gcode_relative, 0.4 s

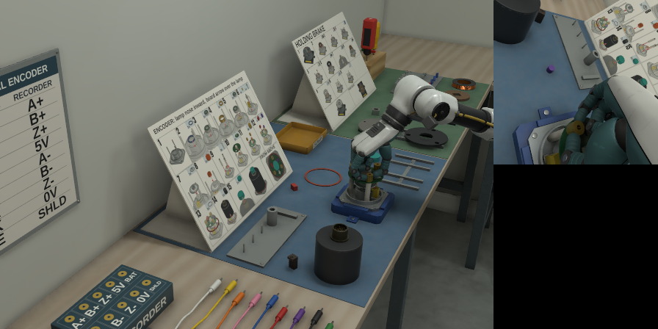R 519 -326 93, -1 0 -100, 100 -7 -1, 5, tips 18 32 107, 18 61 108, 6 43 74, -10 41 66, -22 39 60. Base. Camera 1256 756 797, -33 -82 -46, -93 37 0

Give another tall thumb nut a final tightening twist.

G91 G1 X-0.5 Y0.1 Z0.2 A0.0 B-0.1 C-9.6 S0.0
M100 (thumb) 4.0 28.9 -19.5
M100 (index) 6.7 -25.4 -21.9
M100 (middle) 0.0 0.0 -3.1
M100 (ring) 0.0 0.3 -2.7
M100 (little) 0.8 0.0 -3.1
